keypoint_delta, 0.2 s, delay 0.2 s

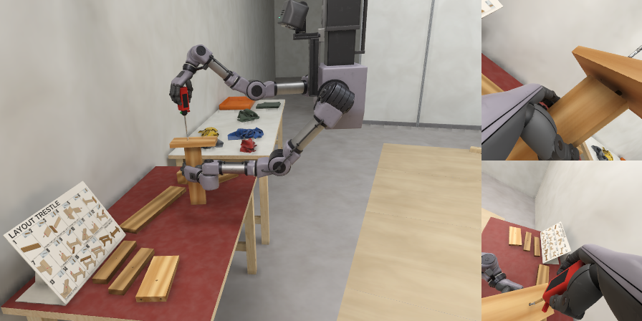R -279 262 1564, 0 100 3, -72 2 -70, 35, tips 15 23 124, 23 73 126, 5 73 126, -13 72 122, -32 67 109. L -262 584 1574, 6 5 100, 100 1 -6, 73, tips 16 -5 124, 25 -93 125, 5 -93 125, -15 -93 122, -38 -94 107. Base. Camera 801, -2 34 94, 100 6 0

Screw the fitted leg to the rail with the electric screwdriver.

R500491500490500490511499510t505545479i499474492m500484495r498494499l500500500 L499500500486499501515499499t505446485i500529498m501514498r500507500l490501499 B500500500
